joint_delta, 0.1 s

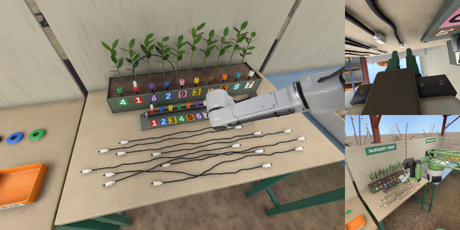R joints 39 89 -135 94 59 -95 -22, 846 -238 38, -1 -82 -58, 100 -1 0, 19. Torso joints 459. Base. Head -12 50. Camera 518 179 536, 63 -13 -77, -21 -98 0

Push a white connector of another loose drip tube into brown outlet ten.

R526473509481456501478500 T498 B500500500
